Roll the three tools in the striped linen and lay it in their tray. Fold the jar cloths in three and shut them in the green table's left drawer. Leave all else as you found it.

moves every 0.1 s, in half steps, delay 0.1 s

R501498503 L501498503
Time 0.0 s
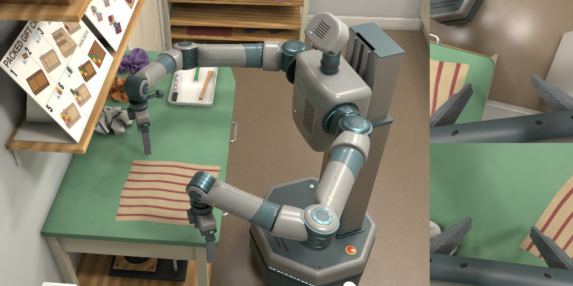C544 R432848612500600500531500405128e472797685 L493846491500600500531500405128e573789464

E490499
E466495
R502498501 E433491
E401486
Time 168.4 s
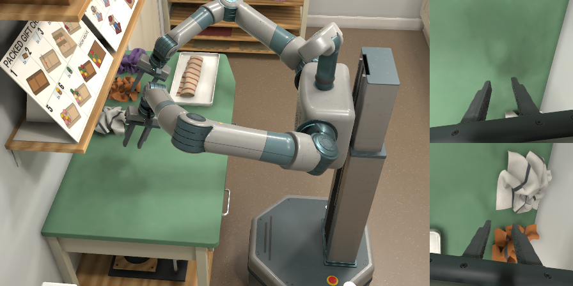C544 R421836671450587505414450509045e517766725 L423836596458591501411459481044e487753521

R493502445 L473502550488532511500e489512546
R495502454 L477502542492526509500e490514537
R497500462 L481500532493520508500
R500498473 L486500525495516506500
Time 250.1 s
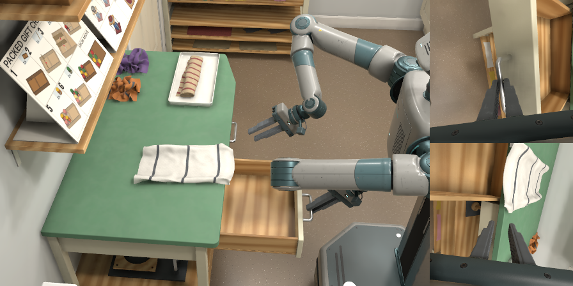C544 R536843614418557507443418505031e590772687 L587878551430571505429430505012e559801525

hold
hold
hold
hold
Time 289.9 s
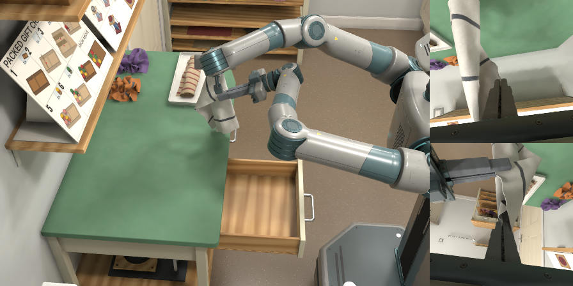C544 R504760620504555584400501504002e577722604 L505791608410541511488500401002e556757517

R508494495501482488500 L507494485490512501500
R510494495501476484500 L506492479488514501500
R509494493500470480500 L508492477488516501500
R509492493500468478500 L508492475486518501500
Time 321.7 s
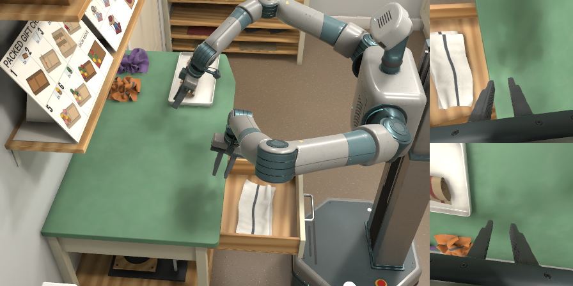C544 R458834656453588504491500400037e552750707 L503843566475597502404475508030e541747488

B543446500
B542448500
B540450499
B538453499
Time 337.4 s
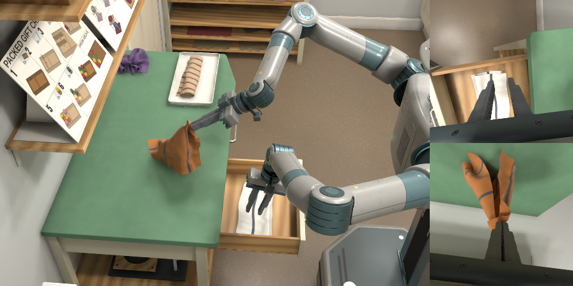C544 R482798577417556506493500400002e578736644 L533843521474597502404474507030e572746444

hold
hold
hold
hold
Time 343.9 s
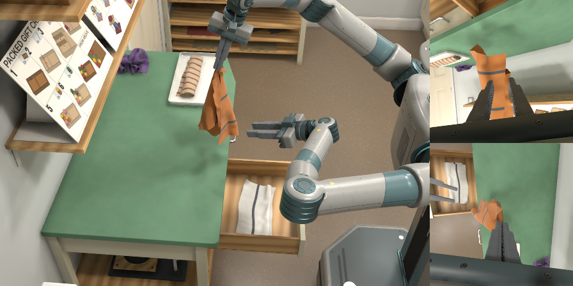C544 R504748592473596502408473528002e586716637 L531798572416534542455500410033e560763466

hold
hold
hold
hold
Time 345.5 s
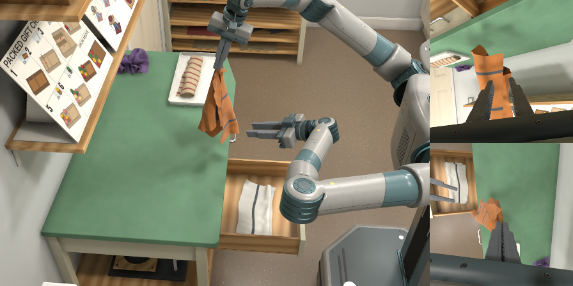C544 R504748592473596502408473528002e586716637 L531798572416534542455500410033e560763466

hold
hold
hold
hold
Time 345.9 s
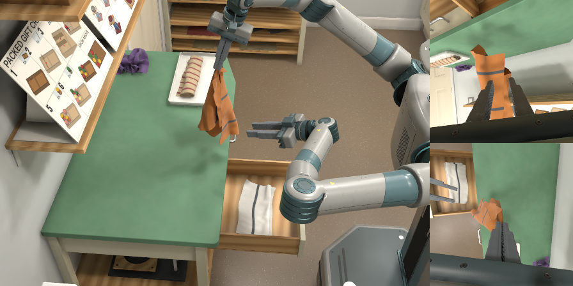C544 R504748592473596502408473528002e586716637 L531798572416534542455500410033e560763466

hold
hold
L500498498500504500500
L496496494500510500500
L489494491502518502500
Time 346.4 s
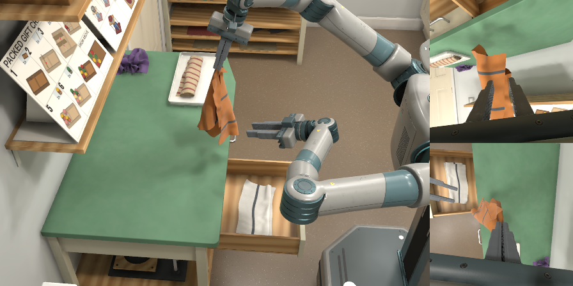C544 R504748592473596502408473528002e586716637 L531798572416534543454500411033e560763465

L483492487504524504500
L479492486504532504500
L475490482504538504500e550508390
L475488482504540504500e552504396
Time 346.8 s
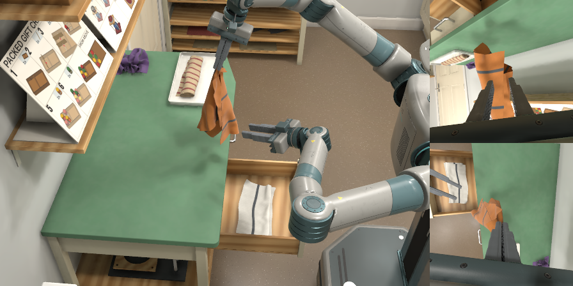C544 R504748592473596502408473528002e586716637 L527797570424532556441500419033e564765452

L474488480504542506500e553506408
L476490480506542506500e550500422
L476490480506542506500e545494434
L475486484506542504500e534486453
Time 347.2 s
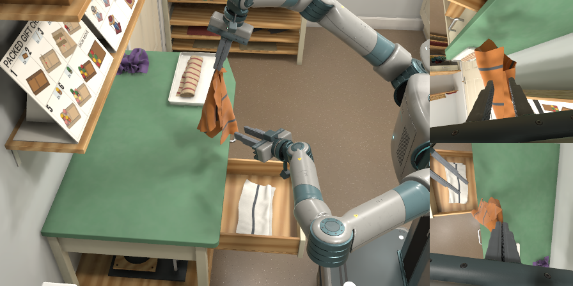C544 R504748592473596502408473528002e586716637 L522796567439528575422501437033e573765435

L473486488506542504500e522474474
L469486492506542504500
L468486497506540504500
L466484503508540501500
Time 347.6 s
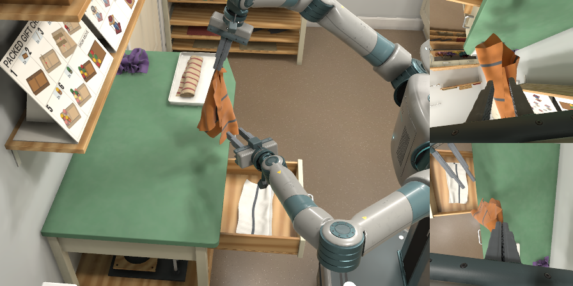C544 R504748592473596502408473527002e586716637 L516794564460523589409501459033e578761429

L464484507508540501500
L465484509508542501500
L467486509506540502500e457492570
L471486508506536502500e457498572
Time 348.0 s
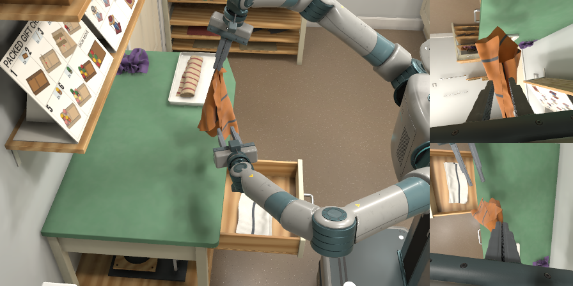C544 R504748592473596502408473528002e586716637 L509791565484518597401501484033e574756435

L476488506506530502500
L482490505506522502500
L488494503504516502500
L494494502
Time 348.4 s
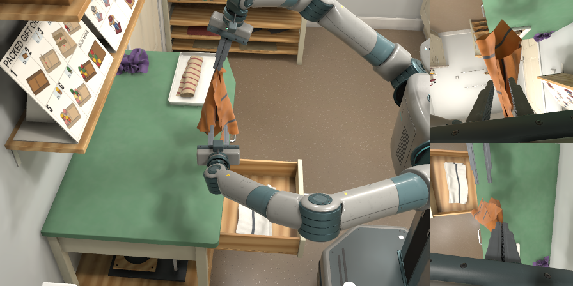C544 R504748592473596502408473528002e586715637 L504789566502515599400501502033e568756446

L498496502500504500500
hold
hold
hold
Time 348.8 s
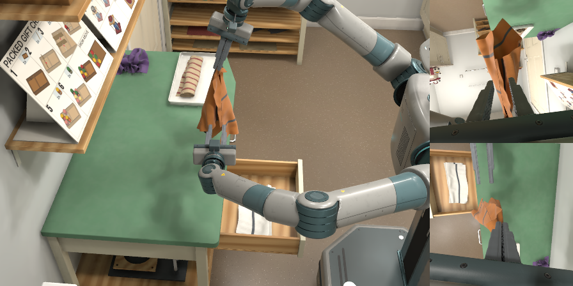C544 R504748592473596502408473528002e586715637 L503789566505514599400501505033e566757449

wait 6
L502492504500502500491
L503486508500504500500
L501478514502508500500
L499472518502510500500
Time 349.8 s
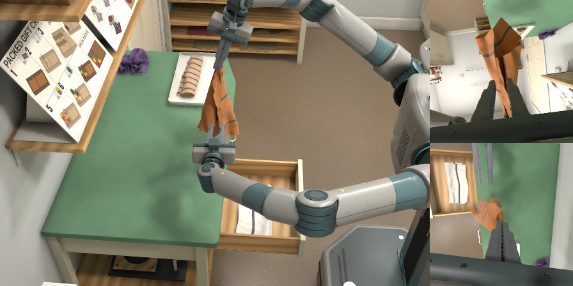C544 R504748592473596502408473528002e586715637 L503788567506514599400501506024e566757450

L496464522502514500500
L496458526502516500500
L496456530504516500500
L499456532504516500500
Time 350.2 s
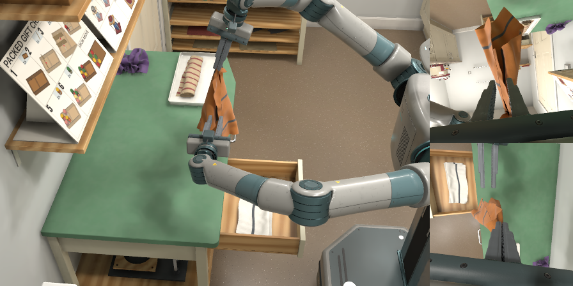C544 R504748592473596502408473528002e586715637 L502782571515513598401501515024e563756458

L499458534504516500500
L501464538502514500500
L505474544
L510484547502504500500
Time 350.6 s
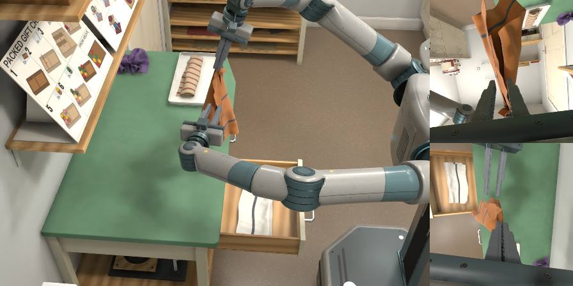C544 R504748592473596502408473528002e586715637 L502775577524511596403501524024e560756469

L512490545
L511496539
L508496529
L508498521
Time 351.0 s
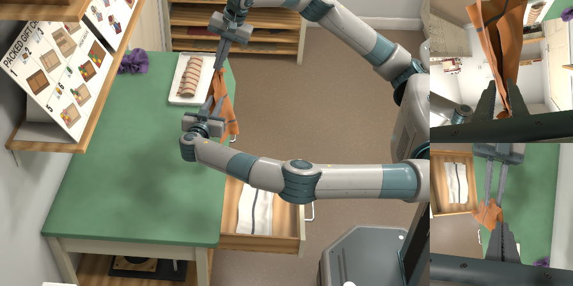C544 R504748592473596502408473528002e586715637 L503774585526510596403501526024e559756475

hold
L504498506
hold
hold
hold
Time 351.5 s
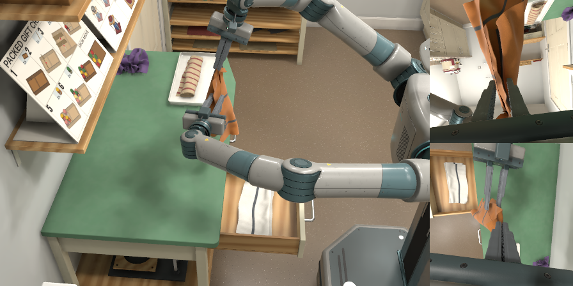C544 R504748592473596502408473528002e586715637 L503773587525510596403501526024e558756476

L504498500500500502484
hold
hold
L504498500500500500497
hold
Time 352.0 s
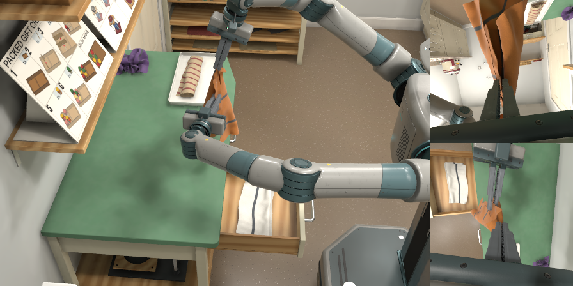C544 R504748592473596502408473528002e586715638 L504774587525510596403500526006e558756476

L502498500500500500506
hold
hold
L502500502500500500497
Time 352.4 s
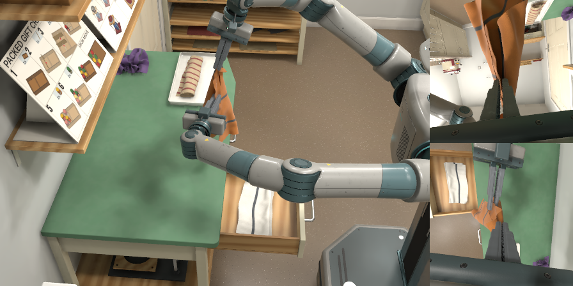C544 R504748592473596502408473528002e586715637 L503774587525510596403500526006e558756476

L502506500
L500514500500500500506
L498522500
L498528500
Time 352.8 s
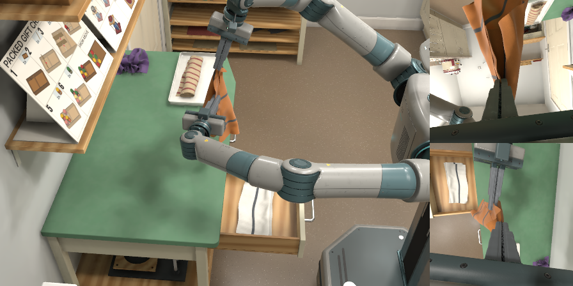C544 R504748592473596502408473528002e586715637 L503775587525510596403500526002e558757477

L500532500
L502532500
L502534500e493520517
L504530500498500500497
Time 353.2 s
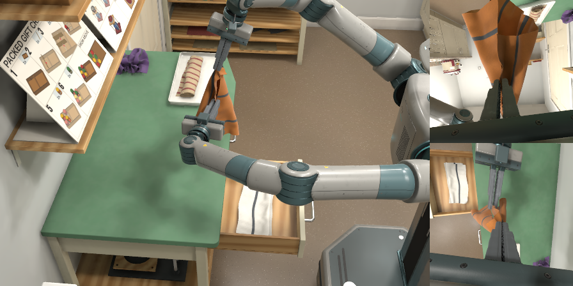C544 R504749592473596502408474528002e586716638 L502780587526510596403500526006e557760477

L504530500
L504526500500500500506
L504524500
L502514500
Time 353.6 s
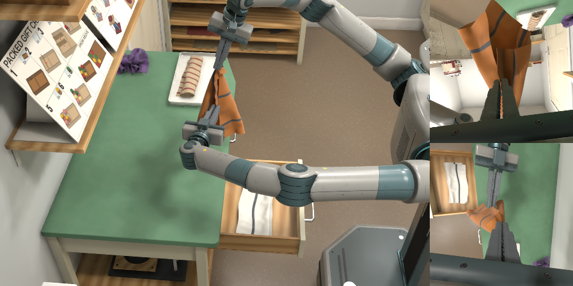C544 R504748592473596502408473528002e587716637 L503786587526511596403500526006e557763478

hold
hold
L504498500500500502497
hold
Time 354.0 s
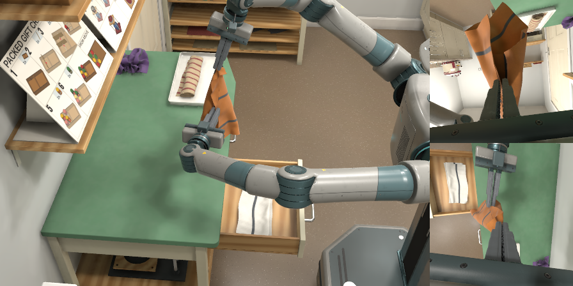C544 R504748592473596502408473528002e587716637 L502788587526510596403500526006e557764478

L504498500500500500506
hold
hold
hold
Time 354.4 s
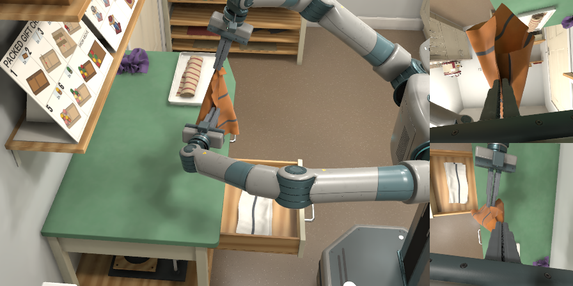C544 R504748592473596502408473528002e587716637 L502788587526510596403500526006e557764478

L502496496500500500518
L501494488
L498488480
L498482476
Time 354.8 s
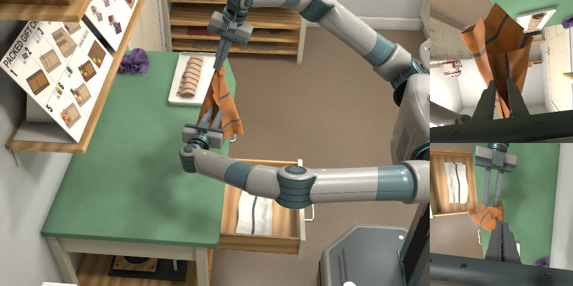C544 R504748592473596502408473528002e587716637 L502788586526510596403500526024e557764478

L498470478
L498460480
L499454486
L501452490
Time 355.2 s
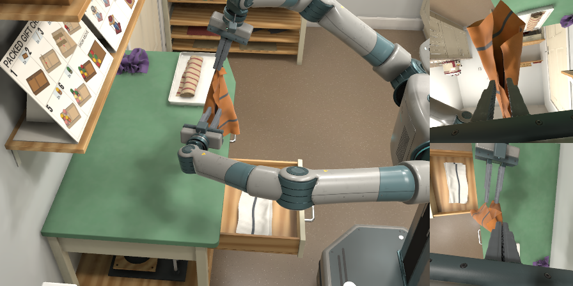C544 R504748592473596502408473528002e587716637 L501784582526510596403500526024e558762475

L501456492
L502460494
L502470494
L502478496
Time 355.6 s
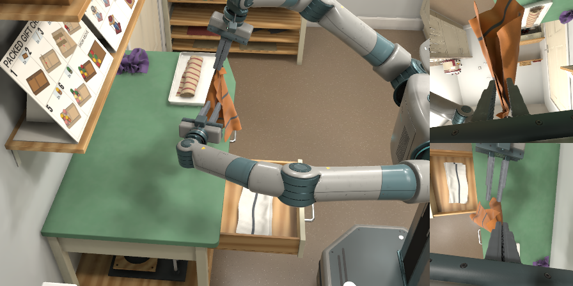C544 R504748592473596502408473528002e587716637 L501776580526510596403500526024e558758475

L504486498
hold
hold
hold
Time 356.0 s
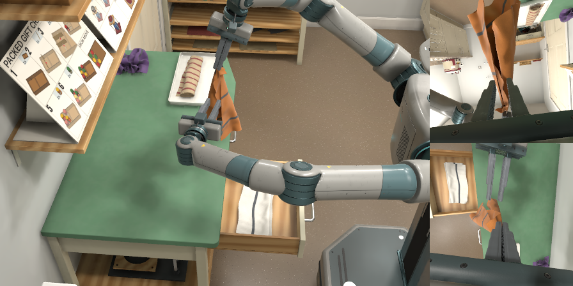C544 R504748592473596502408473528002e587716637 L501773580526510596403500526024e559756475

hold
hold
hold
hold
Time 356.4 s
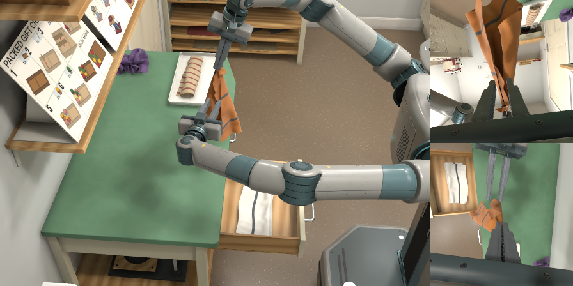C544 R504748592473596502408473528002e587716637 L501773580526510596403500526024e559756474

hold
hold
hold
hold
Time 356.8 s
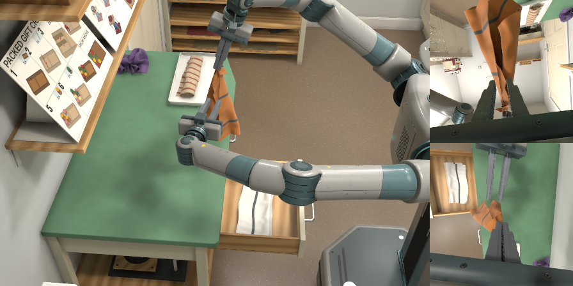C544 R504748592473596502408473528002e587716637 L501773580526510596403500526024e559756474

hold
hold
hold
hold
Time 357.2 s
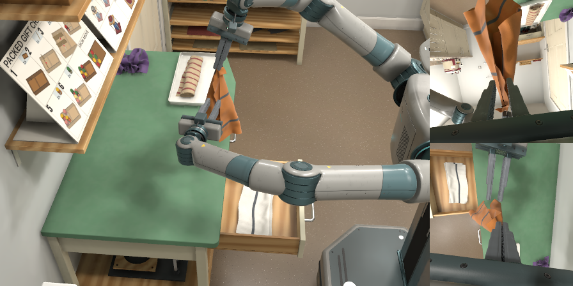C544 R504748592473596502408473528002e587716637 L501773580526510596403500526024e559757474

hold
hold
hold
hold
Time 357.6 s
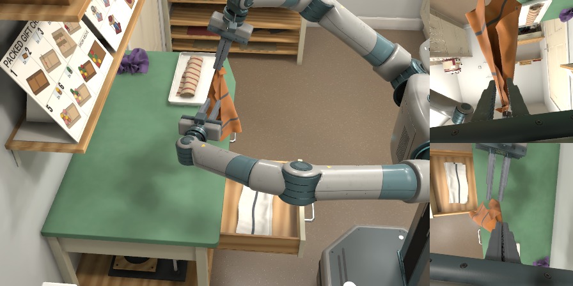C544 R504748592473596502408473528002e587716637 L501773580526510596403500526024e559757474

hold
hold
hold
hold
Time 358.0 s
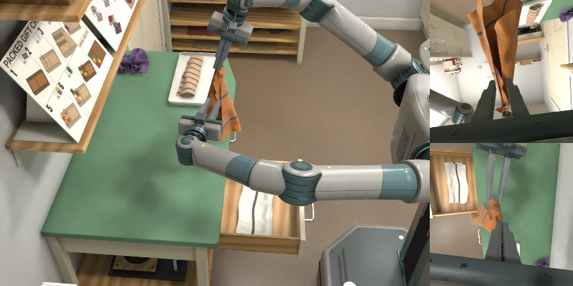C544 R504748592473596502408473528002e587716637 L501773580526510596403500526024e559757474

hold
hold
R510500497500498500500 L506502494498498502506
R516502495502494500500e502498504 L509506485496494504500
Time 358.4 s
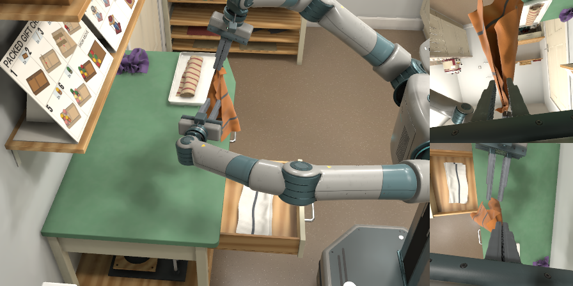C544 R504748592473596502408473527002e587716637 L501773580526510596403500526028e559757474

R523504490502490500500 L512510473496490506500
R533506483504484500500 L517514463495484508500
R541510481506480500500 L522520450493480509500e531476413
R546512478506476500500 L524522442493476511500e539474405
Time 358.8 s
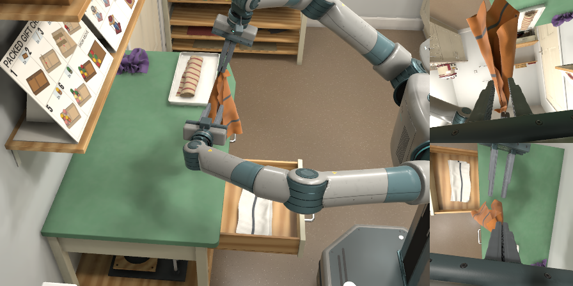C544 R508750590473596502406473520002e588715640 L503776575518514597402497519030e561754465

R550512476506474500500 L525524438491476511500
R550514476506474500500 L525524438491474513500
R550514476508474499500 L525526438491474513500
R548516478508474499500 L527528438491474513500
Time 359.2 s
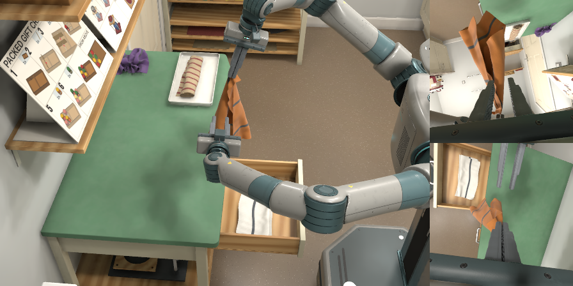C544 R516752586472596502404472504002e589714644 L507780564501519598400490503030e569749447

R544522478508476497500 L528532442487476513500
R539530481506478498500 L528538448485476515500
R527542488504484498500e495514510 L529546460481478520500
R518550495502488500500 L530554472480478522500
